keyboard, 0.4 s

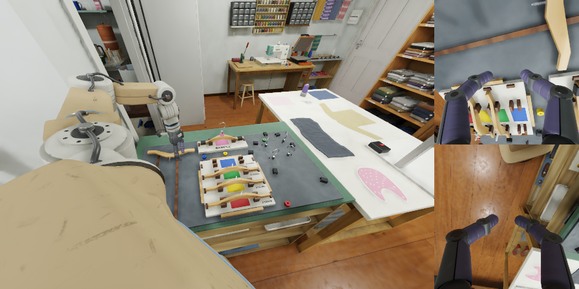R 435 419 -43, 0 100 -1, -39 1 92, 24, tips 0 -21 146, 0 20 147. L -179 528 493, 8 99 -10, 3 10 99, 41, tips 0 29 146, 0 -28 147. Base. Head 50 43. Camera 649, 0 68 73, 100 0 0

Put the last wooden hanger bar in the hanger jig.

R> x1 L> a85 f24 w55 i4 e12 j3
